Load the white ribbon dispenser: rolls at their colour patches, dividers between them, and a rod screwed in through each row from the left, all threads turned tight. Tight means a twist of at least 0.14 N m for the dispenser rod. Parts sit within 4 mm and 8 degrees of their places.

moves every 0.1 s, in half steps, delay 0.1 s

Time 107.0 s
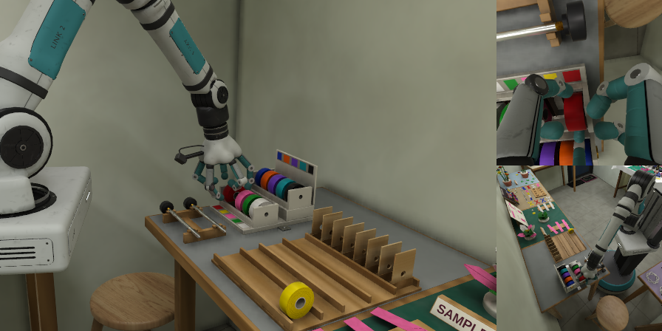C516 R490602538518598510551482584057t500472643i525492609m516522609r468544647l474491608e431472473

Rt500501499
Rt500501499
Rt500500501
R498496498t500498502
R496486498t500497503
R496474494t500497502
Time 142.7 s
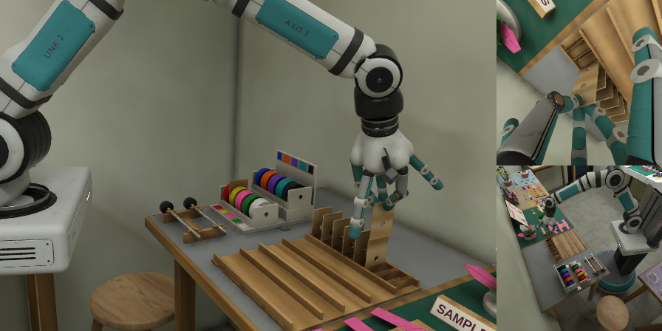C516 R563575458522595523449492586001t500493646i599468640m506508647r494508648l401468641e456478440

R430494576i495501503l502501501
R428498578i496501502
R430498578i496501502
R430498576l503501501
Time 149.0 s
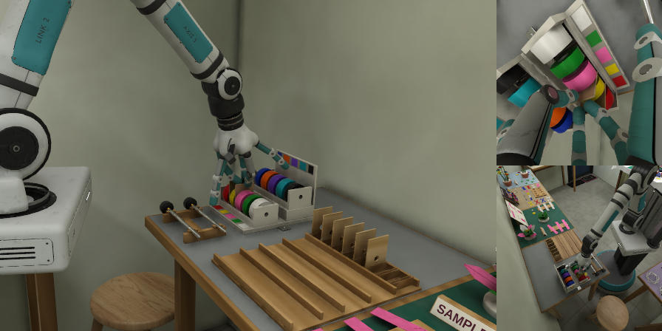C516 R501591528523594524447491585014t500485646i602467638m509512647r491512647l399467639e428467460

R512464480m499500500l492497493
R527468463
R545480443i501500499
R560492429500502500500
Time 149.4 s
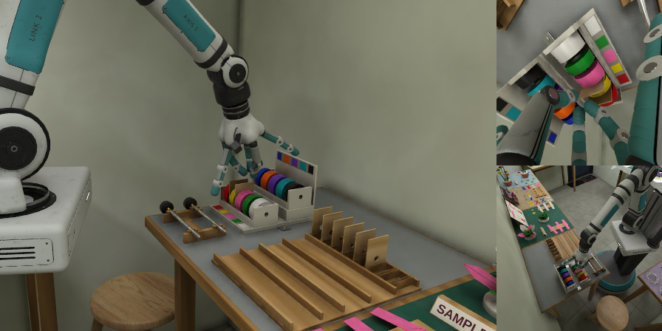C516 R504584524523594524447491585013t500485647i612464630m509512647r491512647l389464630e425465456

R568498422l499500499
R570498422i502499498
R568498422i503499497
R566498421
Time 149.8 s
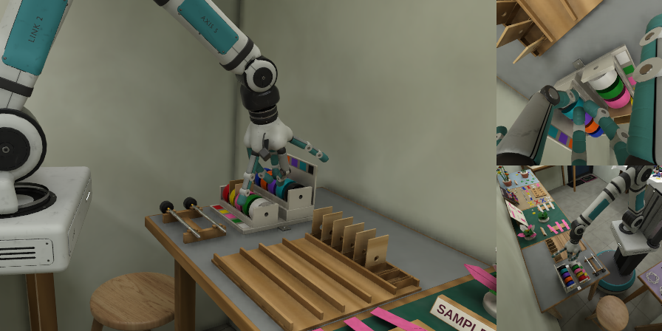C516 R518583509522594524448491585013t500485647i610464632m508512647r491512647l388463629e430466453

R568496422498502500500
R568498422
R568498422
R568498422
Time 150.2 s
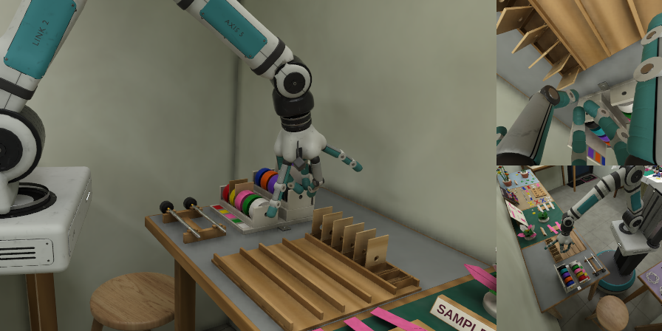C516 R535583490522595523449491585013t500485647i611464631m508512647r491512647l388463629e438469450

R568498422
R568498422500502500500
R568504424
R566510425
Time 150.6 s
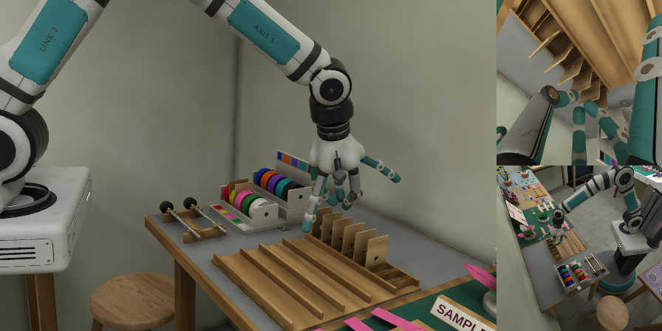C516 R551583474522595523449491586013t500485647i611464631m508512647r491512647l387463629e448473446

R557516435
R547518447
R531516463
R519510476
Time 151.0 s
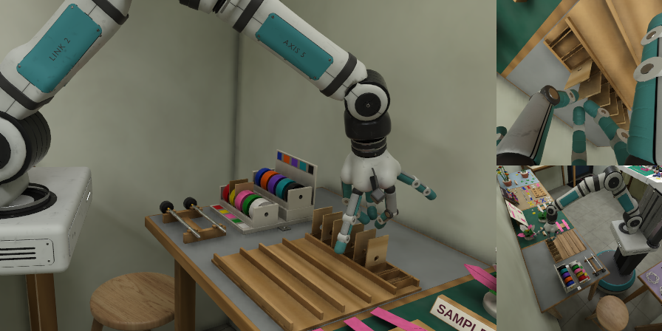C516 R563587461522595523449491586013t500485647i611464631m508512647r491512647l387463629e458480442

R506502490
hold
hold
hold
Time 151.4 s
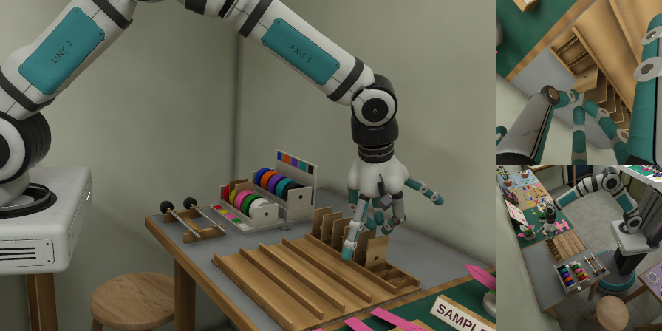C516 R565588459522595523449491586013t500485647i611464631m508512647r491512647l387463629e460481441

hold
R498498500
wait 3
R498504500
R498512500
R498518498
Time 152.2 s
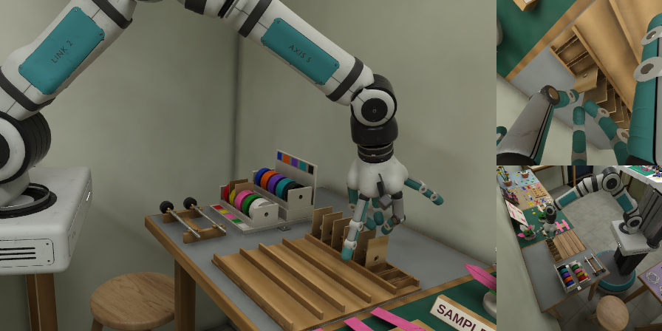C516 R565588460522595523449491586013t500485647i611464631m508512647r491512647l387463629e460482441

R500520498
R500518498
R498514500
hold
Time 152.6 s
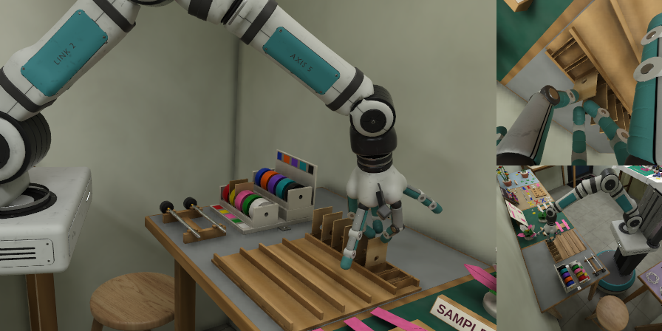C516 R565592460522595523449491586013t500485647i611464631m508512647r491512647l387463629e462483441

R498500498
hold
hold
R498502500t500502500i501499498m499498500r501499500
R498504500t500505500m497496500r503496500
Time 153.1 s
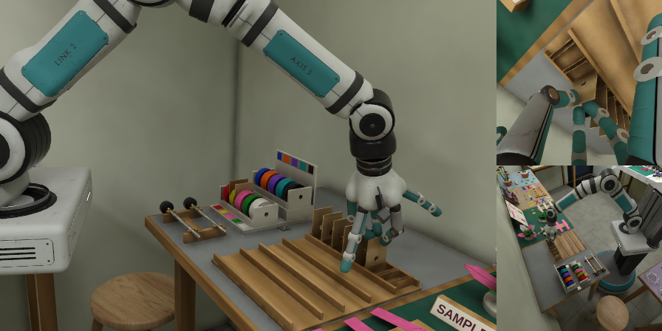C516 R565594460522595523449491586013t500485647i611464631m508512647r491512647l387463629e462483441

Rt500505500m497495500
Rt500505500i503499497m497495500r503496500
R498498498t500505500m495494502r504495500
Rm495494501r505494502
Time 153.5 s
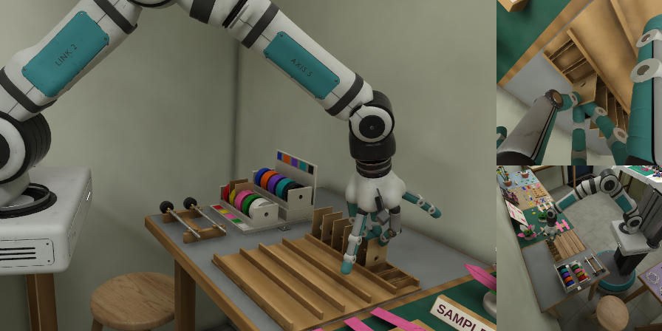C516 R565594460522595523449491586005t500490647i609464633m507508648r493509647l387463629e463484441

Rt500502498m496496497
Rt500505496i502500498m495494492r504495494l501500501
R498488498t500509494i499501501m494493491r506493490l503501503
R498472498t500510494i495502504m493492492r507493490l506502505
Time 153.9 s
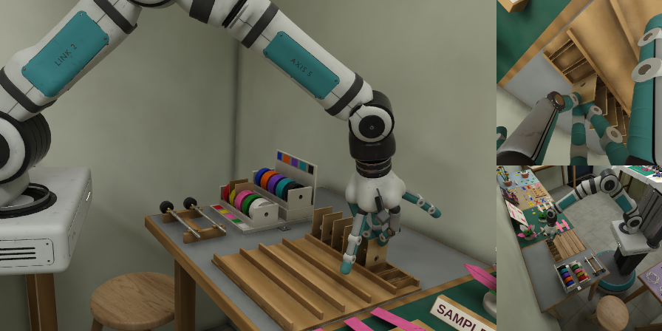C516 R565594460522595523449491586002t500491647i610464632m506506650r493507652l387463629e463484441

R498456500t500509495i494502505r506494493l506502505
R494444502i495502504l506502505
R486428506i497501502l506502505
R474420515l506502504
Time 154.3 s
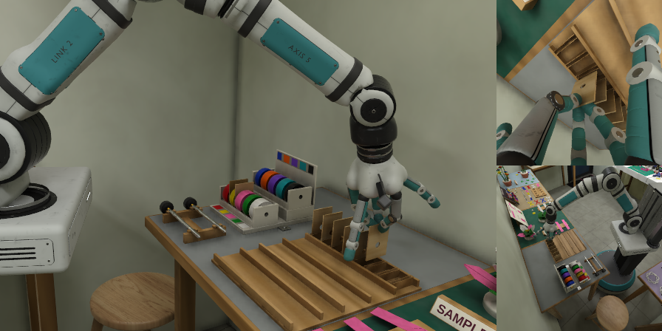C516 R564586460522595523449491586001t500493646i602467639m506507647r493507647l394465634e459481441

R453442539l506502504
R435470563l506502504
R426490576r506494495l507502504
R424496578i503499498l507502504
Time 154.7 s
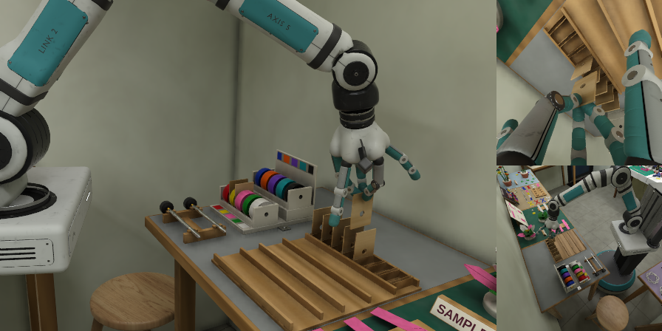C516 R555574468522595523449491586001t500493646i597469642m506507647r493507647l400468639e448473443

R424498578r506493494l507502504
R424498578
R424498578l505502503
R424498578
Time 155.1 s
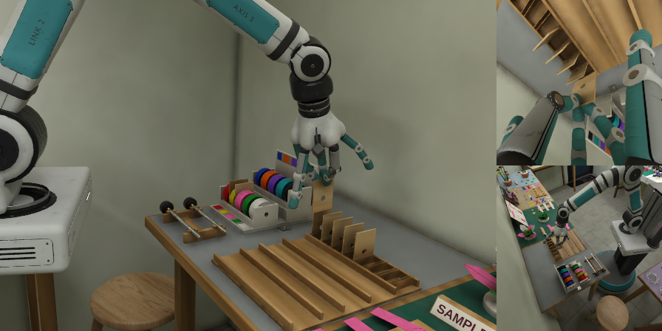C516 R538574485523595523449491586001t500493646i598468641m506507647r493507647l408470644e437468447

R424498578
R424498578
R424498576
R426498576
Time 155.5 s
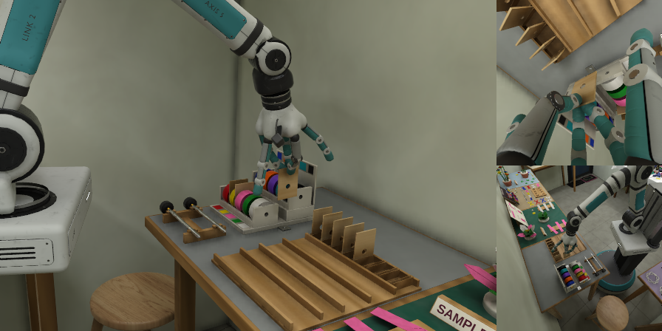C516 R524574500523595523449492586001t500493646i598468641m506507647r493507647l411471645e427465450

R432500568
R445504559
R463508541r507493494
R479510524
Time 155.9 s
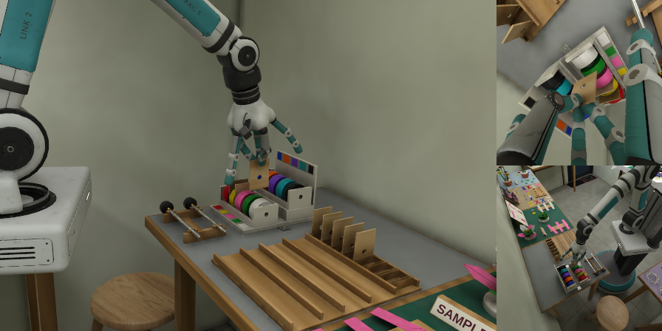C516 R508575518523595523449492586001t500493646i598468641m506507647r493507647l411471645e422464452

R492506508
hold
hold
hold
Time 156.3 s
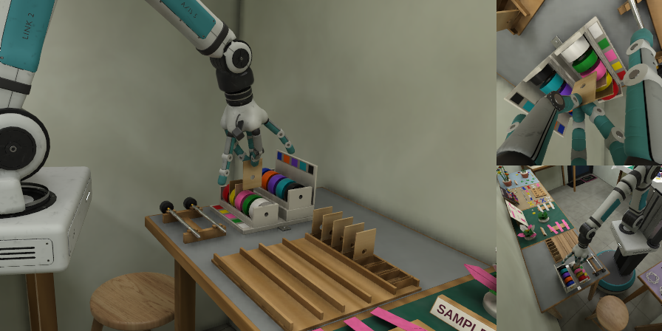C516 R505576521522595523449491586001t500493646i598468641m506507647r494507647l411471645e422464453

hold
hold
R500498496
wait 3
R500512500492502508500
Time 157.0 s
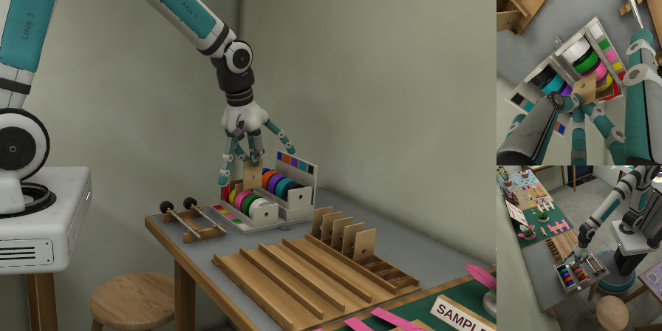C516 R505576521522595523449491586001t500493646i598468641m506507647r494507647l411471645e422464453

R504528502486502516500
R508536506486502518500
R508534504490502516500
R506532502492500512500
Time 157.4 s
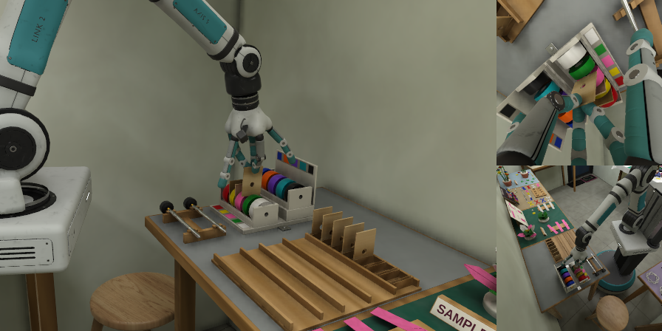C516 R506582522514598515451494587001t500493646i598468641m506507647r494507647l411471645e429467458

R504528500496500508500
R500522500498500504500
R498516498
R500510498502500498500
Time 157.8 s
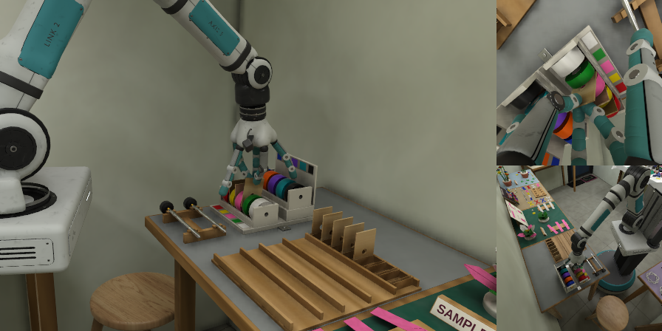C516 R507588522507599511452494587001t500493646i598468641m506507647r494507647l411471645e435470463

R502506498504500494500
R496502496506500488500
R490504494508500484500
R486508492510500484500
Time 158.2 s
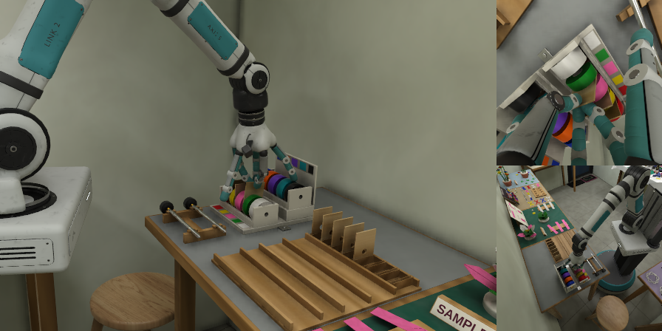C516 R507590522511598513451494587001t500493646i598468641m506507647r494507647l411471645e434470462

R488510492508500486500
R492508494
R496504496
R498502498
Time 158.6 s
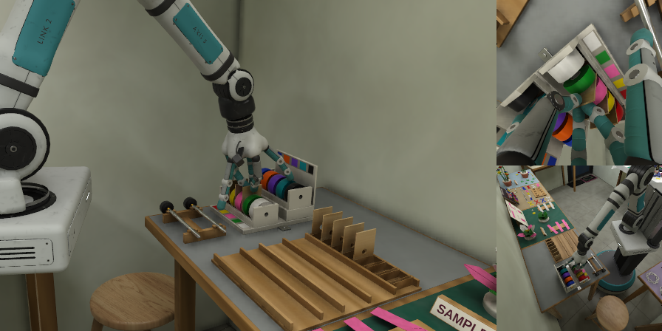C516 R505592521520596518451494587001t500493646i598468641m506507647r494507647l411471645e431468460

R498500498
hold
Rm494492494r506493495
Rt500506497i501500499m496494496r505495497
Rt500502499i501500500m499498499r502498499
